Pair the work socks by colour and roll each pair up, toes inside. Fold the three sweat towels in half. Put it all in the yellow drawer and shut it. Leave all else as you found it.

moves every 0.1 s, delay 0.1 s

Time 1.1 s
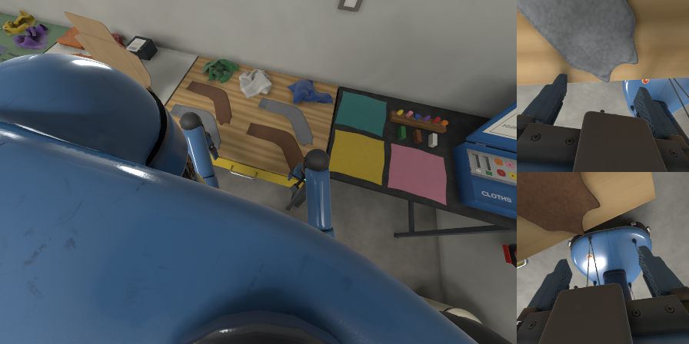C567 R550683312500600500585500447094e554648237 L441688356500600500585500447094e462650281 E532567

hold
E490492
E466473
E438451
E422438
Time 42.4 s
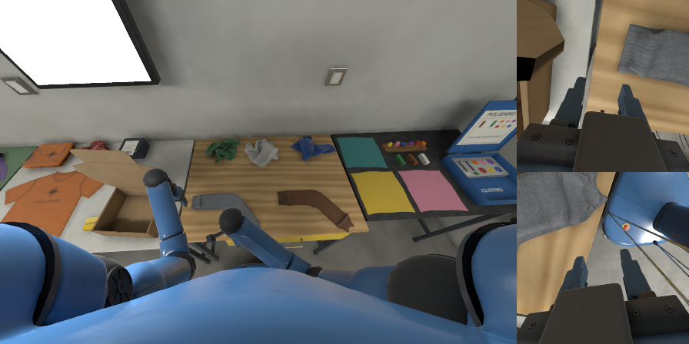C556 R482691295501600500555499416047e547653252 L410692333500600500600500506047e442652263 E500556

hold
hold
hold
hold
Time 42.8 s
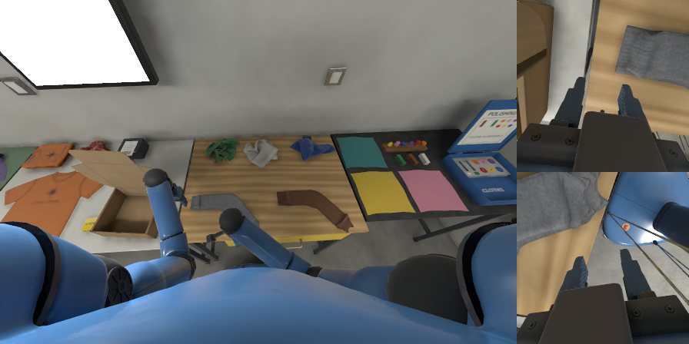C556 R482691295500600500555499416047e546652252 L410692333500600500600500506047e442652262 E500556

hold
hold
R509500504 L506500500500502500500
R520500508501500500500 L513500499501505500500
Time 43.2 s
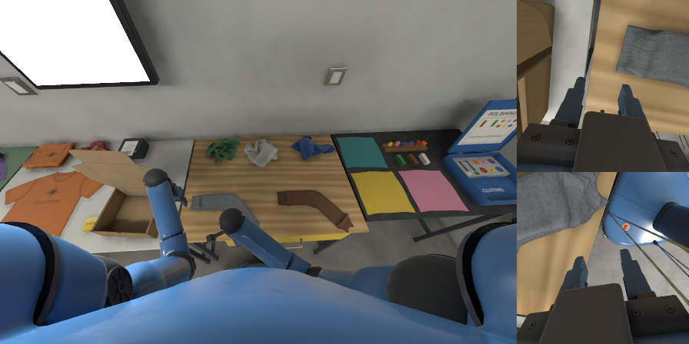C556 R482691295500600500555499416047e547653251 L410691333500600500600500505047e442652262 E500556

R531499512 L520500498501507500500
R540499515502499500500 L526499498501509500500
R544500516 L529500497501510500500
R544500516502499499503 L529501497501509499503
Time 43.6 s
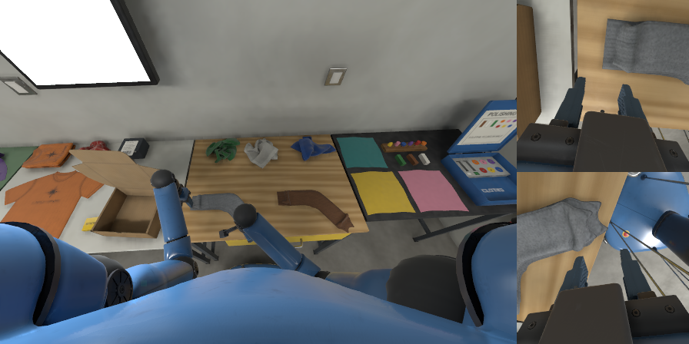C556 R495691300500600501555501417047e553653248 L419692333499600501600501495047e444652259 E500556

R543499515502499499500 L528500497501509499500
R543499514502499499500 L528501496501510499500
R543500513503500500500 L529501495501510500500
R544500513503500500504 L529501494501510500500
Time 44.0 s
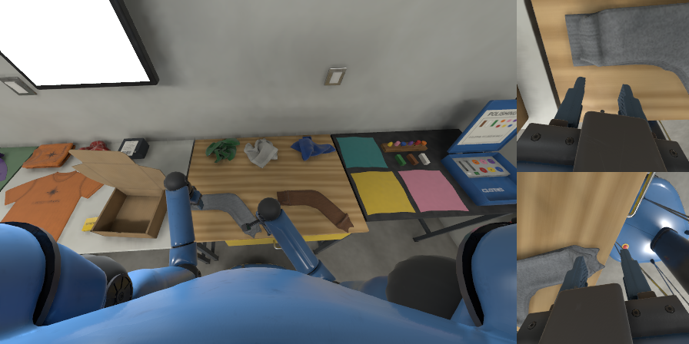C556 R514691306500600503556503417047e559653241 L431692331500600503598500481050e447653254 E500556

R545500511502499499500 L529500494501509499500
R545500510502499499500 L530501494501509499500
R544499509502499499500 L530501494501510500500
R544499506 L529502493500510500500
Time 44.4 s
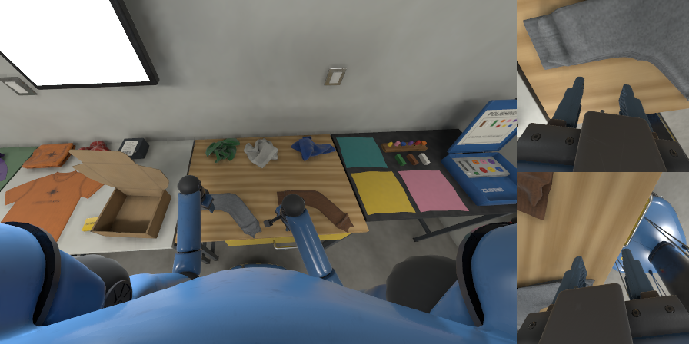C556 R534691311500600507557506418051e560653234 L444692329501600504594500466050e448653249 E500556

R546500505 L530502492500509499500
R549501504499499499503 L532501491500509500500
R551502504 L534502489499510500500
R552503504498499499500 L535503488498510500500
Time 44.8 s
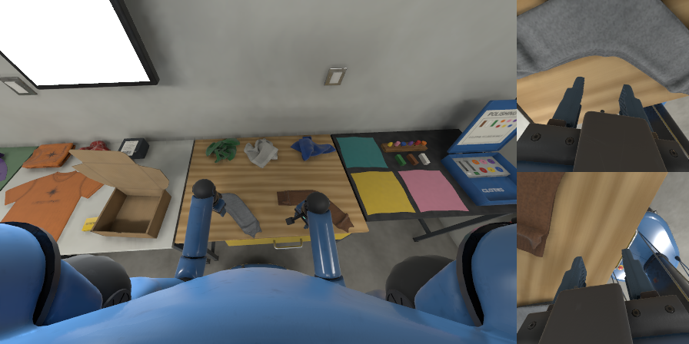C556 R555691313500600507558506419051e557652232 L458693325501600504588501453050e449653245 E500556

R553503504498499499500 L535503486499509500500
R553504504498499499504 L535503486499509500500
R550505504498499499500 L534504486499510500500
R548505504498500499500 L533505486499509500500
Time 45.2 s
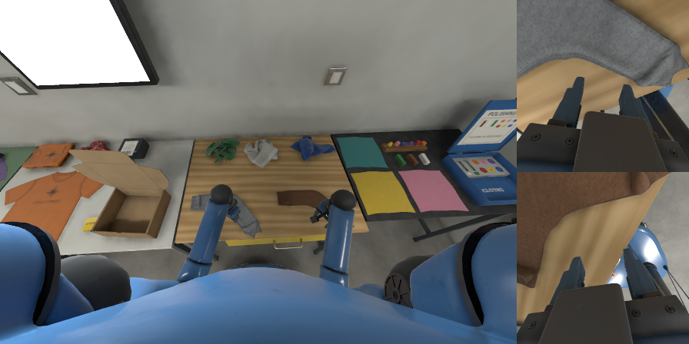C556 R577693314500600504559504420055e554653238 L474694319501600502580501440050e448653244 E500556

R544505503498500499500 L530505488499509500500
R540506503498499499500 L527505490499509500500
R534507503498499499500 L523506492499509500500
R527507502 L520507494499508500500
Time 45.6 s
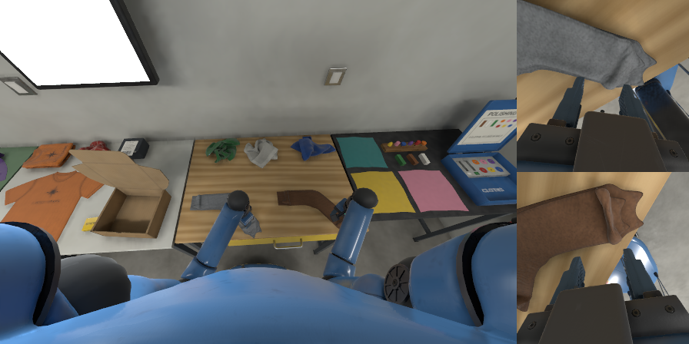C556 R599696316500600501560501420055e559653249 L488697313500600501570501428050e449653245 E500556

R521510501 L516509496499506500500
R516512501 L513511497499504500500
R511510501 L509510498500503500500
R507507501 L505507499
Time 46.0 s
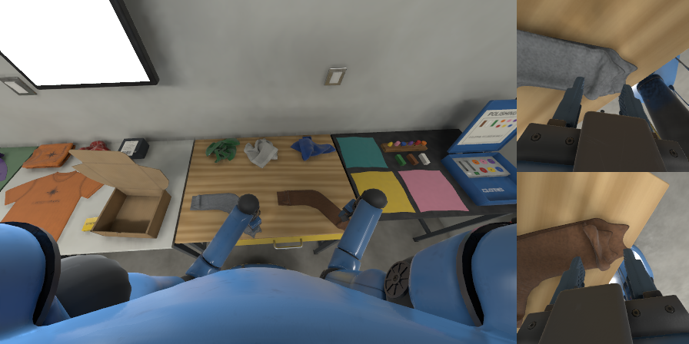C556 R607700316500600500560500420055e561653251 L495701311499600500564500423050e450653247 E500556

R503504500 L502503500500501499500
hold
hold
hold
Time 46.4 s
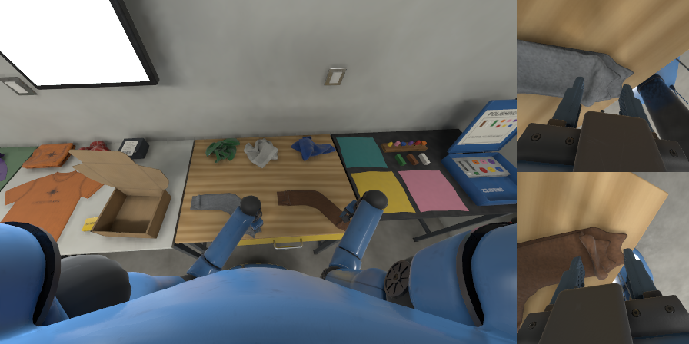C556 R609702316500600500560500420055e562653252 L496703311500600500562500422050e450653247 E500556

R500503500
R499506501501500501495
R499509502502500502500
R499510501502500502494
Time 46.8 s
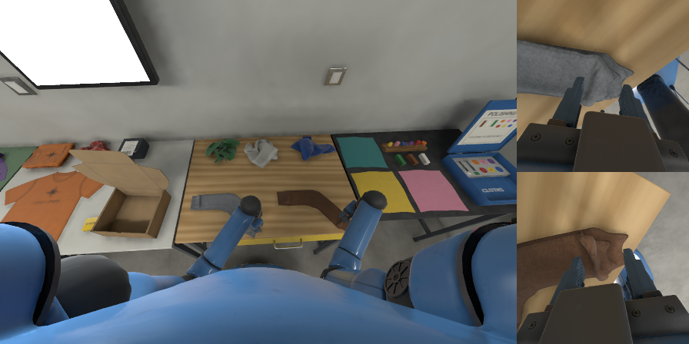C556 R609704316500600501560501420055e562653252 L496703311500600500562500422050e450653247 E500556

R499509501502500502500
R499508500
R500506500501500500500
R500505500
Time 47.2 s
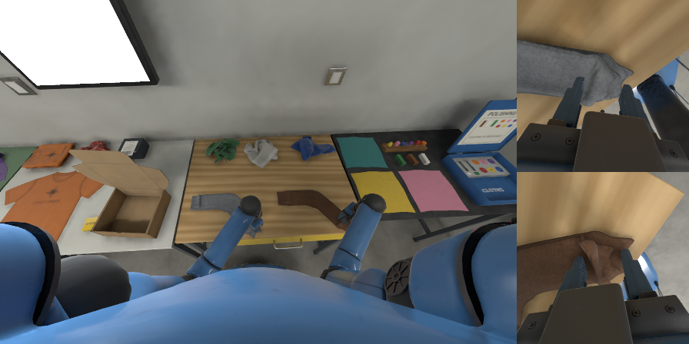C556 R608708317497600503560504420049e561653251 L496703311500600500562500422050e450653247 E500556

R500504500
hold
hold
hold
R500501501500500500494
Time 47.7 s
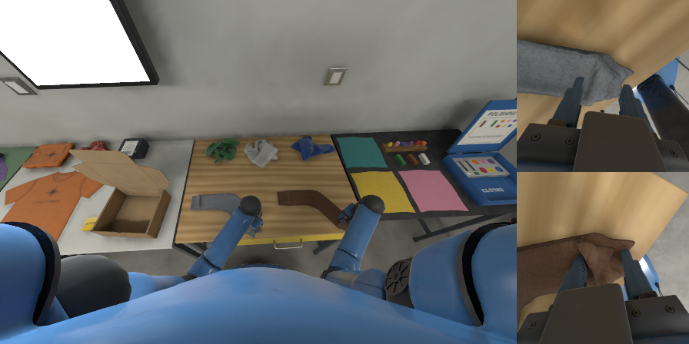C556 R608709317497600504560505420049e561653251 L496703311500600500562500422050e450653247 E500556

R499501502500500500488
R498500502
R498500502500500500488
R498501502
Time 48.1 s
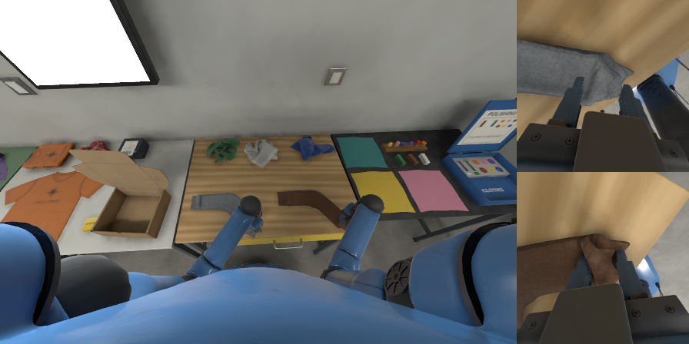C556 R608709318497600504560505420031e561653251 L496703311500600500562500422050e450653247 E500556

R499501503500500500490
R499500503
R498501502500500500496
R498501502
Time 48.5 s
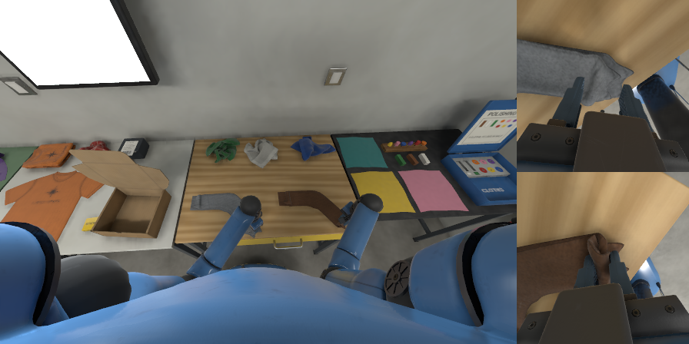C556 R607709319497600504560505420018e562653252 L496703311500600500562500422050e450653247 E500556

R498501502500500500493
R498501502
R499501502499500500496
R499501502
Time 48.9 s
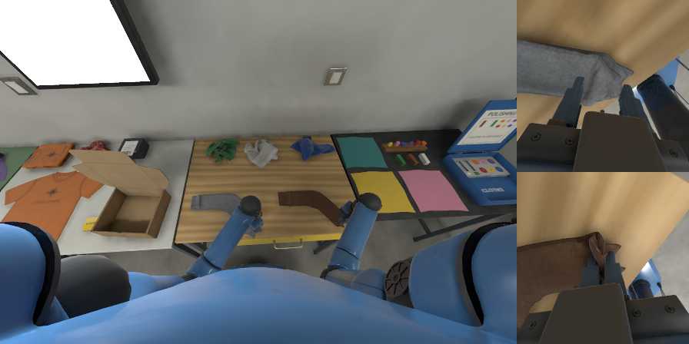C556 R606709320497600504560505420007e562653252 L496703311500600500562500422050e450653247 E500556

R499501502
R498501502
R498501502
hold
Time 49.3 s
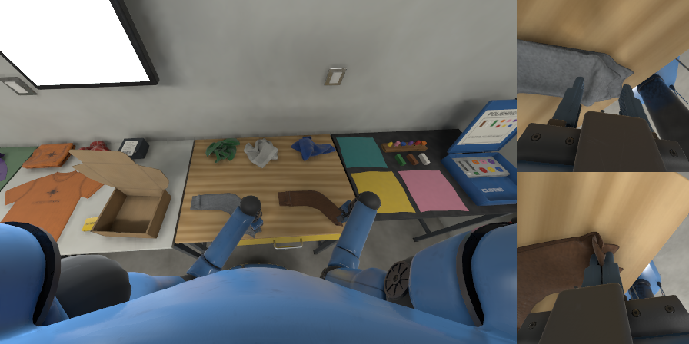C556 R606709320497600503560504420007e562653253 L496703311500600500562500422050e450653247 E500556

hold
hold
hold
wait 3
R499498500498500498500
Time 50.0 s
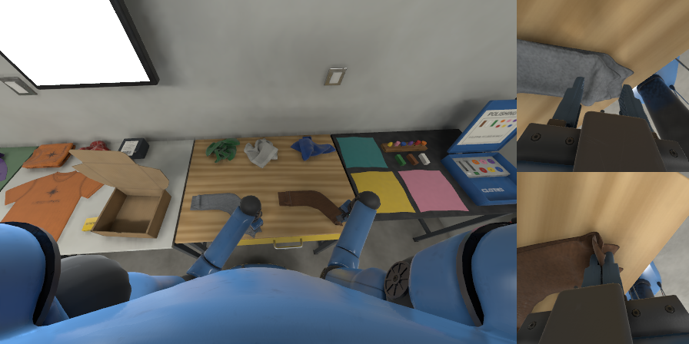C556 R606709321497600503560504420007e562653253 L496703311500600500562500422050e450653247 E500556

R499495501496500495500
R499492501493500493500
R499489501490499491500
R499489502489499490500
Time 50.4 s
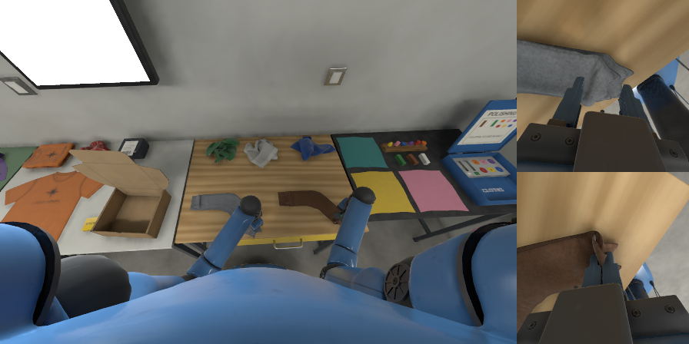C556 R605707321506600495560493420007e562653254 L496703311500600500562500422050e450653247 E500556

R498492502489500490500
R498494502489500490500
R498496503490499489500
R497497504490499489500
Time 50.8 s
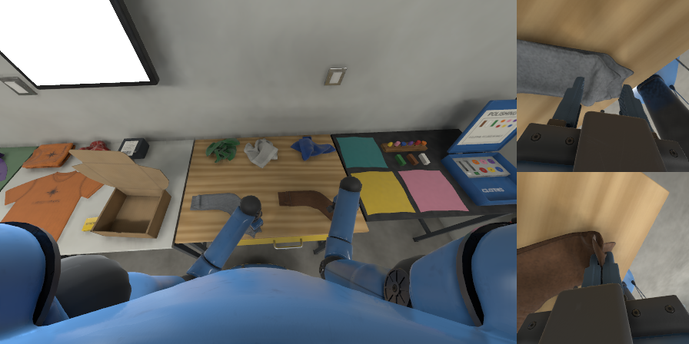C556 R605703322521595479558470424007e563652259 L496703311500600500562500422050e450653247 E500556

R497496505490499490500 L500500499
R496497504490499490500
R496497505490499490500
R496497505490499490500
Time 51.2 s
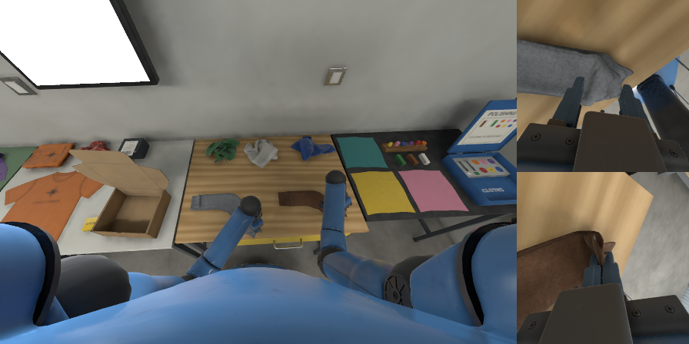C556 R603702324537586465552450431007e562651266 L496703311500600500562500422050e450653247 E500556

R496497505490499490500
R496499505489499490500
R496502505489500491500
R496505505488500491500
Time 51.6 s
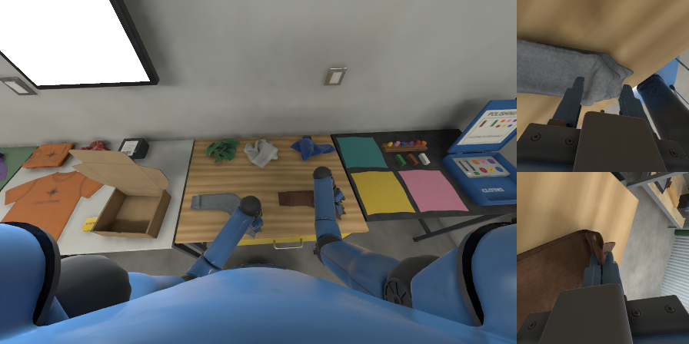C556 R601702326550572452544432442006e561648274 L496703311500600500562500422050e450653247 E500556

R496506505489500491500
R496506504492500493500
R497505503494500496500
hold
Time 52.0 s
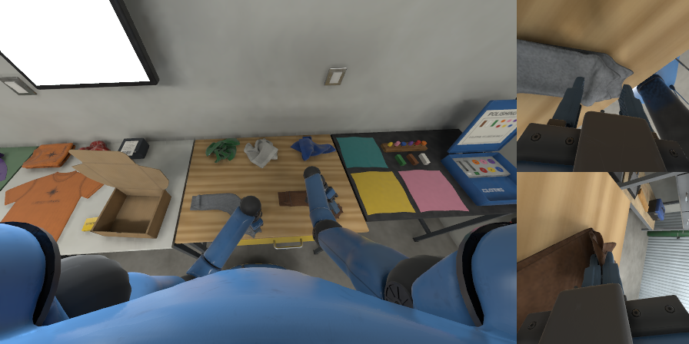C556 R600704328558557441535418454006e560642288 L496703311500600500562500422050e450653247 E500556

hold
R500500500500500500500
hold
hold
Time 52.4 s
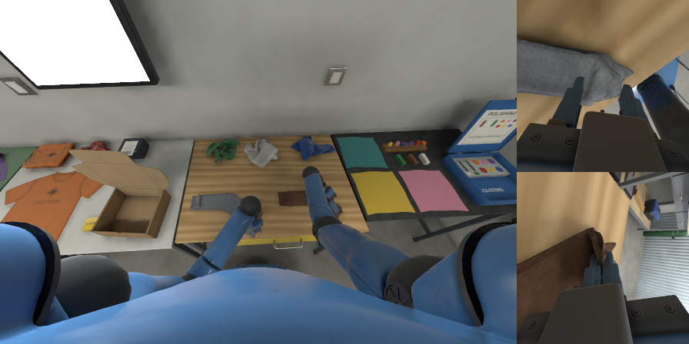C556 R599704328558556441534418455006e560642289 L496703311500600500562500422050e450653247 E500556

hold
hold
R499500501
R498500503
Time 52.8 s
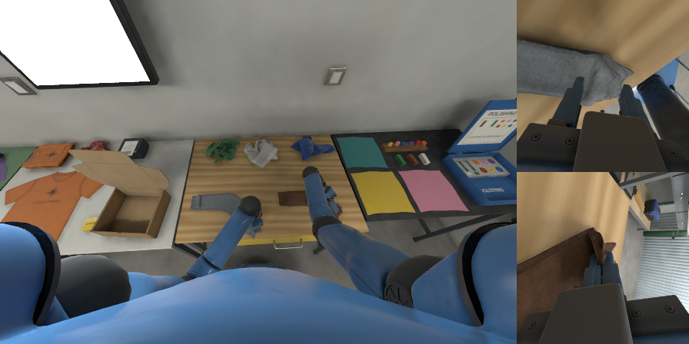C556 R599705328558556441534418455006e560642289 L496703311500600500562500422050e450653247 E500556

R496501505
R495502506
R495501506
R497500504500500500507
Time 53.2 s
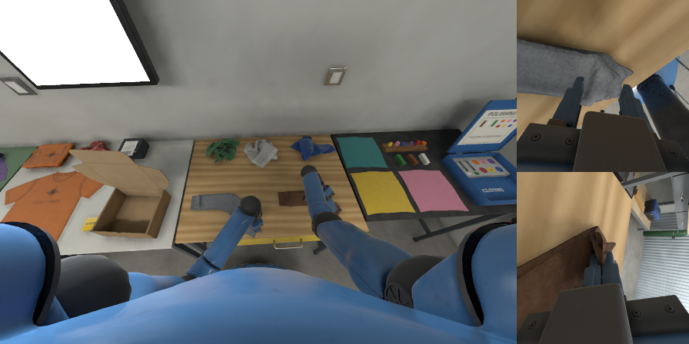C556 R598705331558556441534418455006e559640292 L496703311500600500562500422050e450653247 E500556

R499499501
R501498499500500500513
R502497498
R502496498501500500507
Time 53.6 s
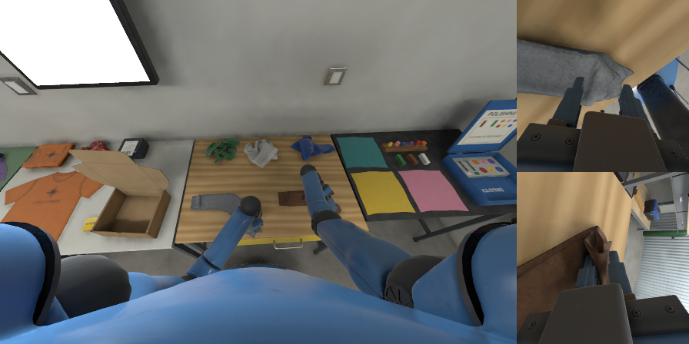C556 R597705331558556441534418455019e559640293 L496703311500600500562500422050e450653247 E500556

R501497498
R501497498
hold
hold
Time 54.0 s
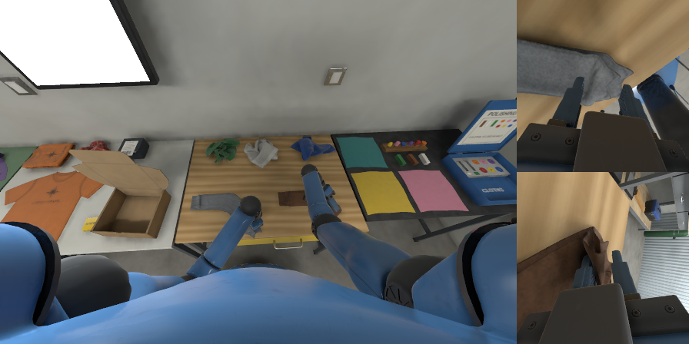C556 R598703330558557442534418454026e559641290 L496703311500600500562500422050e450653247 E500556

hold
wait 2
R495498505502500501500
R491495511505499503503
R488492515508498505500
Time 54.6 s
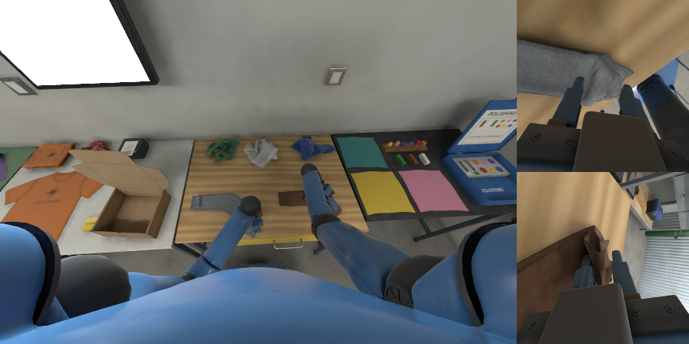C556 R597703332557559443535419453026e559641290 L496703311500600500562500422050e450653247 E500556

R487491516510498506505
R491492511511499507500
R497492504512499508504
R501492499512499509500
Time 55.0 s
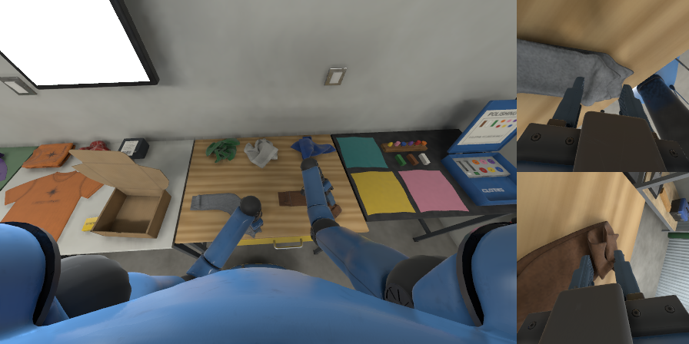C556 R592699338552572455544432442035e558643287 L496703311500600500562500422050e450653247 E500556

R502491498512500509504
R502492497512500509500
R502494497513500509503
R503496497512500509500
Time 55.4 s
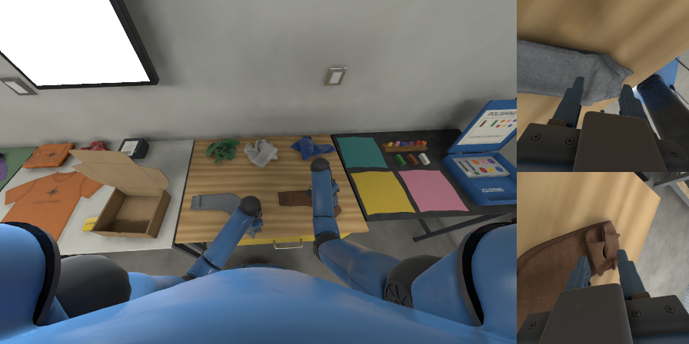C556 R593695337541586471553451430042e560648276 L496703311500600500562500422050e450653247 E500556

R503497496512500509500
R503499496511500510500
R503501495509500512505
R503502495509500512500
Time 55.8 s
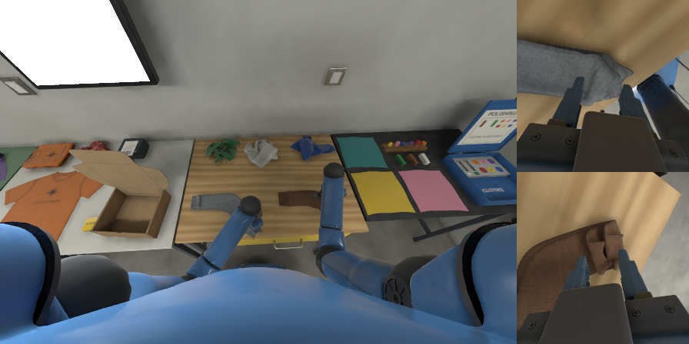C556 R594695335524596488559476423047e562651265 L496703311500600500562500422050e450653247 E500556

R504502495509500512500
R504501494509501513500
R505501494509501513504
R506502493509500512500
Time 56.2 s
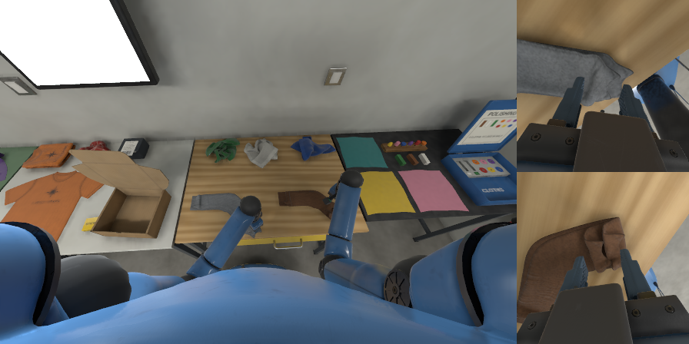C556 R596695333507600501561496421051e562652260 L496703311500600500562500422050e450653247 E500556

R505502493508500512500
R504502495507500509500
R504501497505500506500
R502501498
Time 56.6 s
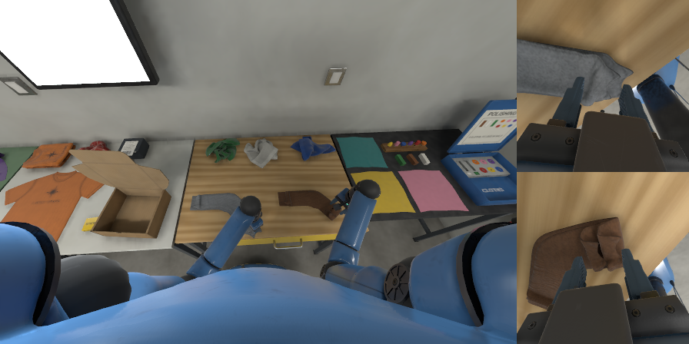C556 R598696330492599513560515422051e563653256 L496703311500600500562500422050e450653247 E500556

R500501499500500501500
hold
hold
R503505496500500500495
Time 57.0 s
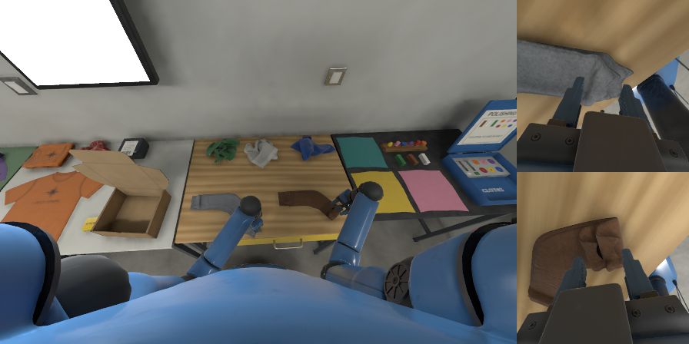C556 R598696330490599513560517422051e563653255 L496703311500600500562500422050e450653247 E500556

R506511493500500500484
R506516491
R505518492501500500500
R503516495
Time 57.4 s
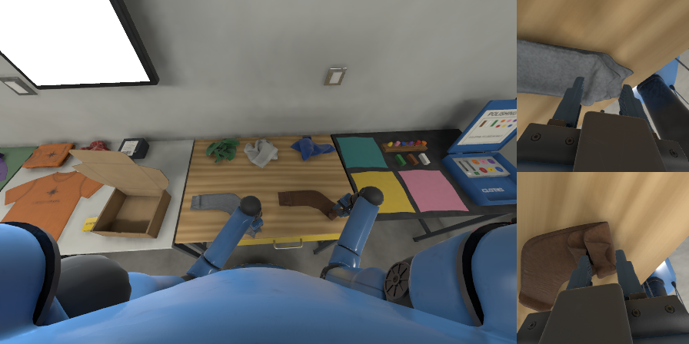C556 R600702327490599514560517422035e562653253 L496703311500600500562500422050e450653247 E500556

R501513499
R500511501
R499508501
R499505501
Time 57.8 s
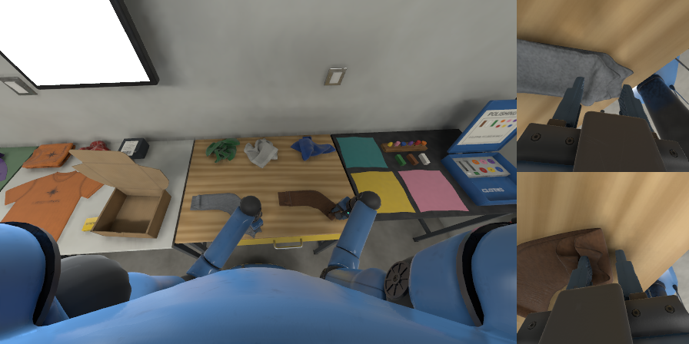C556 R601708326490598514560518422035e562653252 L496703311500600500562500422050e450653247 E500556

hold
hold
hold
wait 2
R499501502501500501494
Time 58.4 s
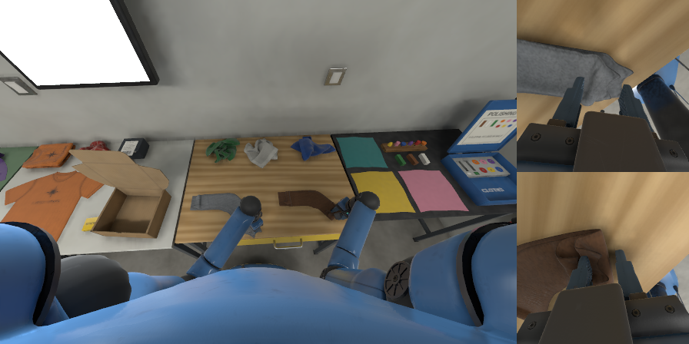C556 R601708327490598514560518422035e562653252 L496703311500600500562500422050e450653247 E500556

R498501503502500502488
R498501503503500503500
R497500503504500503483
R498500502504500503500
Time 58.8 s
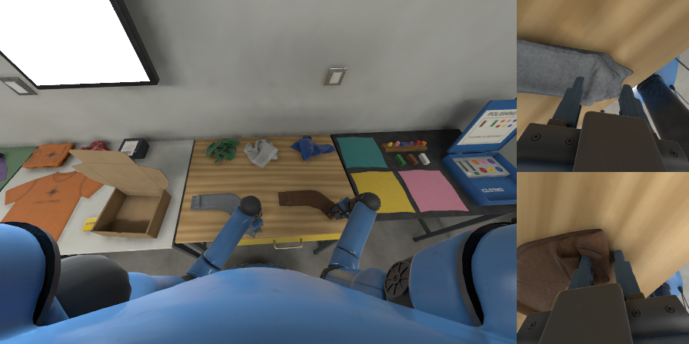C556 R600708328486597518559523423025e562653252 L496703311500600500562500422050e450653247 E500556

R498501502505500504491
R498501502507500505491
R499501502507500506500
R500501502504500504500
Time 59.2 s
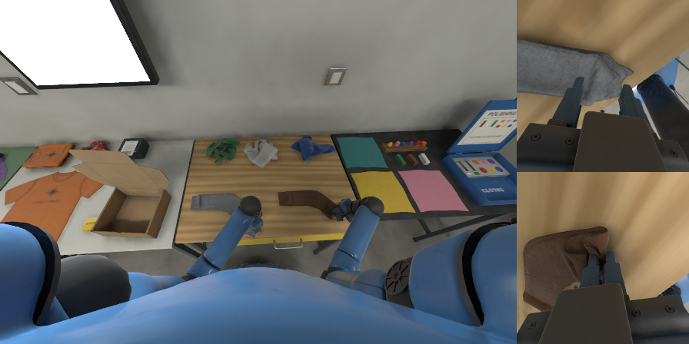C556 R599708329480594527557534425010e561653251 L496703311500600500562500422050e450653247 E500556

hold
hold
R500501500500500500497
hold
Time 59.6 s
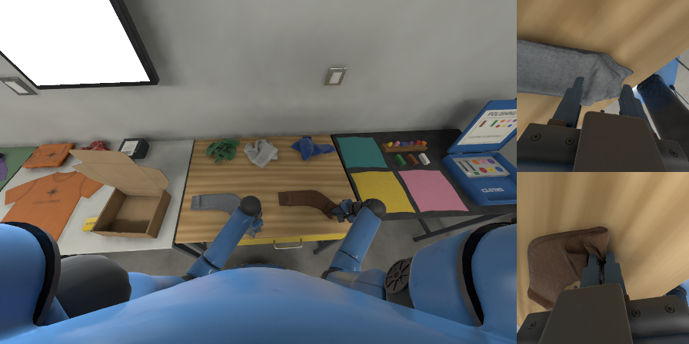C556 R599708329478593529556537426007e561653251 L496703311500600500562500422050e450653247 E500556

R500501500
hold
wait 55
R499497501498500497500
R499492501495500494500
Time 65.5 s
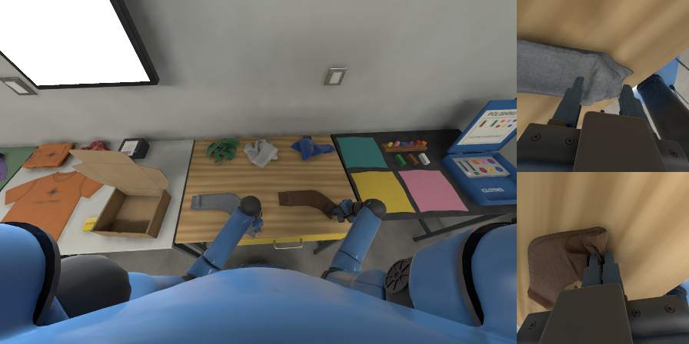C556 R599708329478593529556537426007e561653251 L496703311500600500562500422050e450653247 E500556

R499488502492501492500
R499485503490501490500
R498487503489500489500
R497490503488500489500
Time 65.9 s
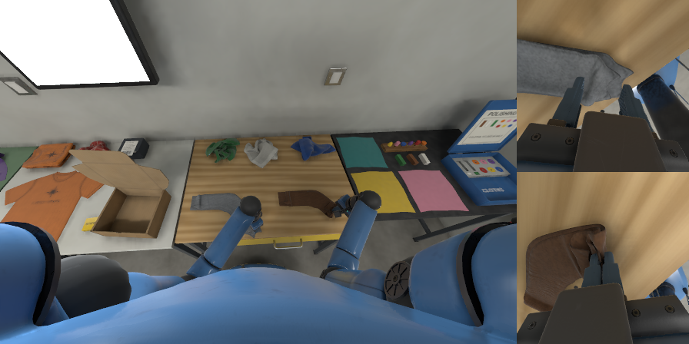C556 R598703330489598519559521422007e561653252 L496703311500600500562500422050e450653247 E500556

R497492504488500488500
R497493506489500488500
R495495506489500489500
R495495506489500489500
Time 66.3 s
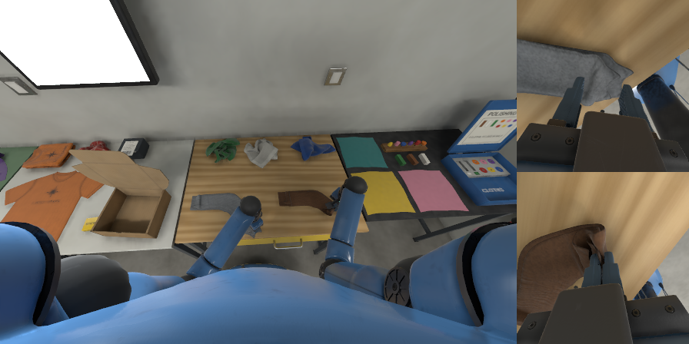C556 R597700332507600501561496421006e562652258 L496703311500600500562500422050e450653247 E500556

R495496507489500489500
R494497507489499489500
R494497508489499489500
R494498508489499489500
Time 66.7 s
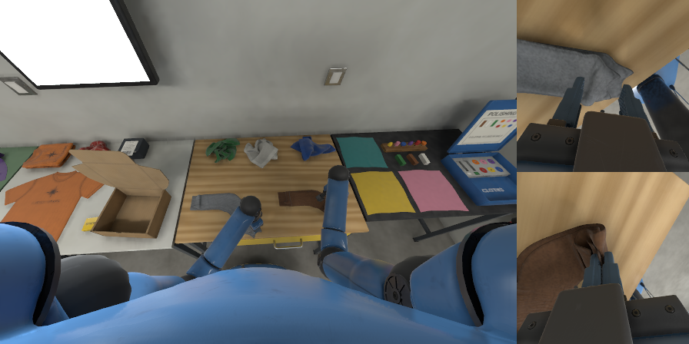C556 R595698335524596484558472424006e562651267 L496703311500600500562500422050e450653247 E500556

R493500508489498489500
R492501509489498489500
R493502509489498489500
R493503509489497489500
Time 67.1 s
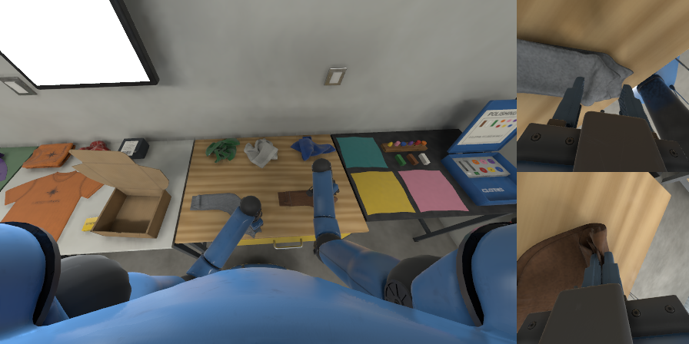C556 R592698338540586469553450432006e560647277 L496703311500600500562500422050e450653247 E500556

R493503508489497489500
R494504507489498489500
R496507506489499490500
R497510505489500491500
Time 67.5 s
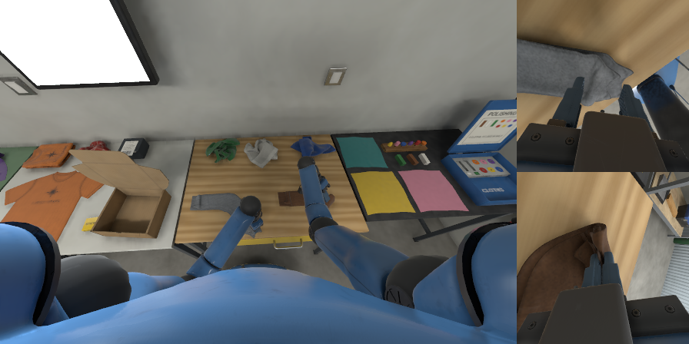C556 R589700342556571456545430444006e556642289 L496703311500600500562500422050e450653247 E500556

R498510503491500493500
R498507501493500495500
hold
hold
